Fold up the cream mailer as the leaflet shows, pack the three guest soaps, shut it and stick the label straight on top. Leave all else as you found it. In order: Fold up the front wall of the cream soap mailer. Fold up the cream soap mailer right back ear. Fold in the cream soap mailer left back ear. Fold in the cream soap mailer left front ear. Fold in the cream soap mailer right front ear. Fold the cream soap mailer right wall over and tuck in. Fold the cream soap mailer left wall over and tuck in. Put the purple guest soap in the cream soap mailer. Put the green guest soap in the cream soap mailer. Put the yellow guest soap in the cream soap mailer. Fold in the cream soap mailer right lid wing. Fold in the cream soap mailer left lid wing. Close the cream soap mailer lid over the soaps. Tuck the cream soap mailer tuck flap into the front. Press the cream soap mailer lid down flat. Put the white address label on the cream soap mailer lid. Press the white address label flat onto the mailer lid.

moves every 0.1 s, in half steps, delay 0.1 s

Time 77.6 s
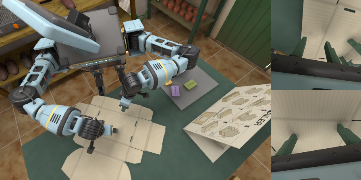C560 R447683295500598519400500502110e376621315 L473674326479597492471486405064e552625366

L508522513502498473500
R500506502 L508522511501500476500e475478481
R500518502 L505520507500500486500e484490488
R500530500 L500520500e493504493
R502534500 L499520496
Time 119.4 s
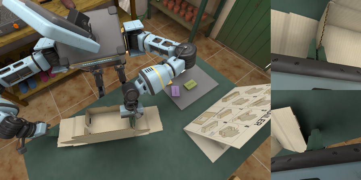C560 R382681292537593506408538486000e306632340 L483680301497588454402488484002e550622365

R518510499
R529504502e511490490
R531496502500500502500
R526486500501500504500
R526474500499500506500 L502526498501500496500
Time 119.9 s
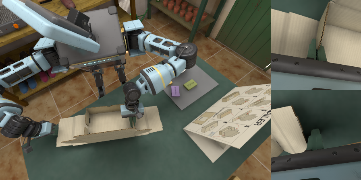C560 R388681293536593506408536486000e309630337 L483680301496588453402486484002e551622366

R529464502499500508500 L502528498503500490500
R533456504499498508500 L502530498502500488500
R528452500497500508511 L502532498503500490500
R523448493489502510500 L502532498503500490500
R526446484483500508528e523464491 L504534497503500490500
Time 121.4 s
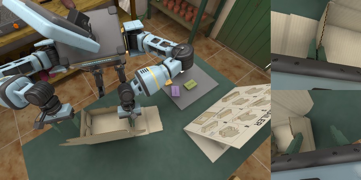C560 R416652290515591462402508481075e332608327 L483680300507589455401500484002e546620362

R553520503489504508500
R543530502495506509500
R533540502499504506500
R524544499
R516542498
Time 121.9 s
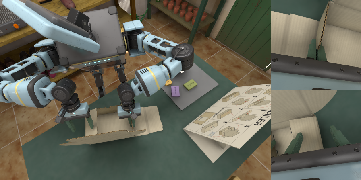C560 R428659292507588454401500485075e347609321 L483680300507589455401500484002e546620362

R510540497502500500493
R510540497501502504500
R510540499499504510490
R508540499500506512500
R502542498499506510493
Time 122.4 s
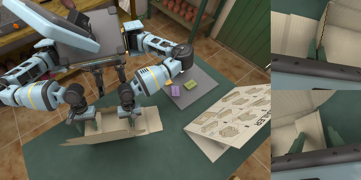C560 R430668292503588453401496487062e351612319 L483680300507589455401500484002e546620362

R497540496499504508500
R493538495501504508489
R491536493501502506500
R493532493500500502490
R497528494500500502478
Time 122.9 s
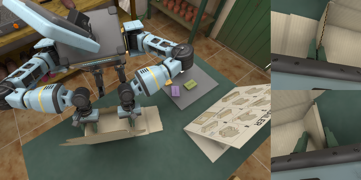C560 R428676292496588452401490490038e355614317 L483680300507589455401500484002e546620362

R505528495502500502490e508504497
R509530495503496495490
R503528494505494489490
R499526492504494487490
R497524492503494490491
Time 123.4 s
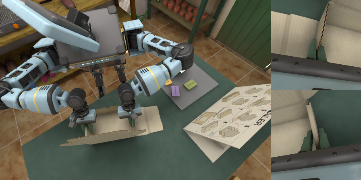C560 R427678292503589454401496486018e350615318 L484680300508589455401500483002e546619362

R495514493501498494492
R499514494500500500495
R499512494500502500495
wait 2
R499512494500502500509 L500516498502500500522
L500496500
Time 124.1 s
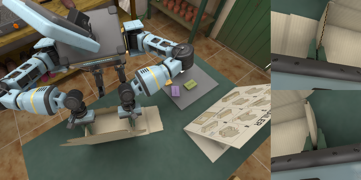C560 R427678292508588454401500484008e346617318 L484680300507589455401500483002e546619362

L501458510506500501500
R497514496 L497420523510502503500e501452520
R500522498496500501500 L494406531514502502500
R502532500492500499500 L500412530514502502497
R502542500 L531440522516502510496
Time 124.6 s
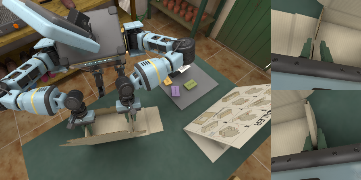C560 R427678291508588453401500484009e346617318 L483666305506592462401500484024e546612365

R502544500 L565472515519504518500
R502540500 L586500510519506522497
R502544500 L592518505517506522500
L587534504515504524497e550544554
L584546507515502524500
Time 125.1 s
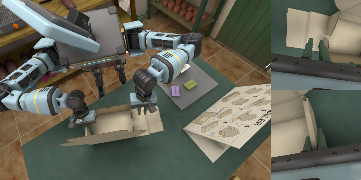C560 R427681292508587451401500484010e347619317 L499659310490597476402487488017e558616377

R502532498 L580552507515502522497
R502526498 L577554505515502522500
R502524498 L580556507515502524497
L572550508513502522500
L545532504508500513497
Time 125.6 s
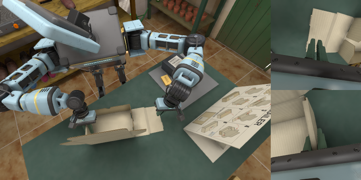C560 R427681292508587451401500484009e347619317 L523674313466594492407465486007e568631390

hold
L502502498
hold
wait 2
L500502498
L498500498
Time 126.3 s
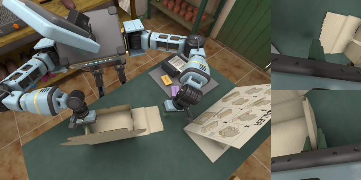C560 R427681292508587451401500484009e347619317 L527676313463593494409462485000e568632390

hold
hold
hold
R500522498499500492490 L502508498
R500520498500500486500 L502514498e498496500
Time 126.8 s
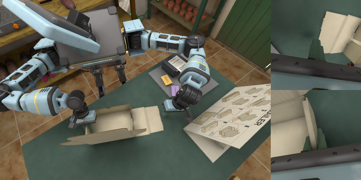C560 R427681292508587451401500484009e347619317 L526676313463593494408462485000e568632390

R500518498500500484500 L499518496
R499516496500500484500 L499516496500502500500
R499516496500500488500 L502516498
R500516498499500492500 L499514496
L485510494
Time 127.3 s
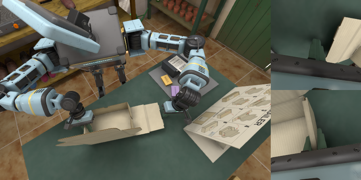C560 R427681292519586453402513484009e341622319 L526680313463593494408462486000e568632390

L473504494
L473494494500500498500
L475486495501500496500
R502518498497502505500 L475474495501500494500
R502518498497502508500 L473464494501500492500
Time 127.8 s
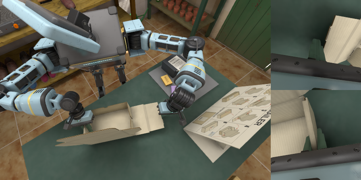C560 R427681292519586453402513484009e340622319 L521679312465594495408465486000e567631387

R502520498495500511500e525492494 L467456495503502492500
R502522498495500511500 L473450494501500492511e485468482
R500522498496500513500 L480448487492500489500
R500524498495500511500 L481446476486500486528
L476450473482500486500
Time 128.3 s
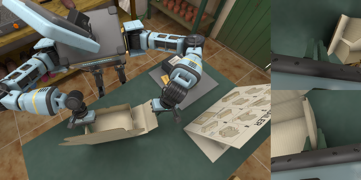C560 R427681292510587452401503484009e345618318 L514666310474596492405473487018e563624382

L472452476480500487521
R499524496498500502500 L469456478480498485500
L463462481480498485521
L457470482478498487500e482470488
L455478482478496487515e480470487
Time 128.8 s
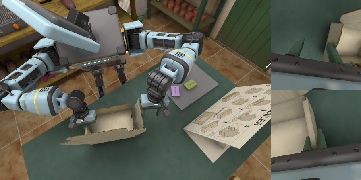C560 R427681292508587451401501484009e347618318 L504653304489595471402485490064e558615378

L453486482480496487500e475474479
L449494481482496486500e472476476
L447500481482496488500
L445506483484496490500
L452520489490496489500
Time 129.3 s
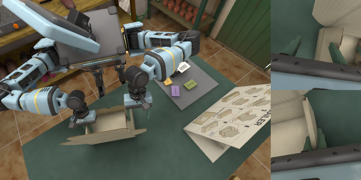C560 R427681292508587451401501484009e347618318 L490651300501589455401495487075e550609371

L460530491497494490500
L469538494501496494500
L477544493
L487544496
L494540497502500500493
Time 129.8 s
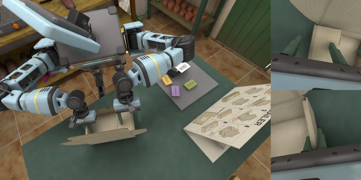C560 R427681292508587451401500484009e347618318 L483659299507588453401500485076e544609365

L494540497501498496500
L492540497503496492488e477498481
L496540499503494490500e477498481
L500538500503494490493
L504540499503496492500
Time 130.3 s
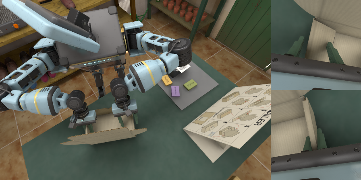C560 R427681292508587451401500484009e347618318 L481668299514588454402506481056e541611361

R497524496 L508536499503498494489
L510534499503498495500
L510532499502498498478
L506524497
L495526497502502502468
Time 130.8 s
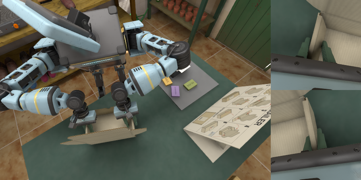C560 R427681292508587451401500484009e347618318 L484674299519587455403510479028e539613359

L495528497503504504500
L494530497501506508500
L502530498503504508500
L506530497505502505500
L508530497504502501500
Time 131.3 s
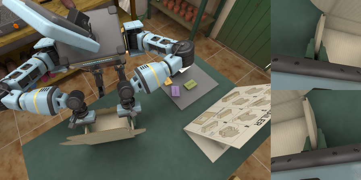C560 R426681291508587451401500484009e347618318 L484674299508587452401500484008e546616363

hold
hold
R504524497498500498509 L502530498500502500509
L500534498496502501500
R504524497 L498542498
L500550500500502500509
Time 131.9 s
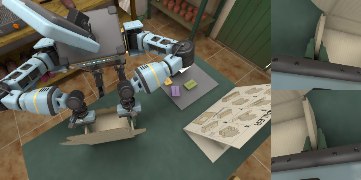C560 R427681291508587451401500484009e347618318 L484675299508586449401500484010e546617363

R504530497 L500558500
R504536497 L500540498
R504542497 L500544498
R504546497498500500500 L499548496
L499548496
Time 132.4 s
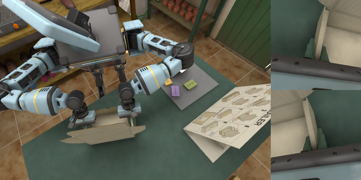C560 R427681292508587451401500484010e347618318 L484679300508586450401501484010e546619362

L499544496
R504534497 L499532496e500506498
R504522497 L499520494
R504520497 L499518494
hold
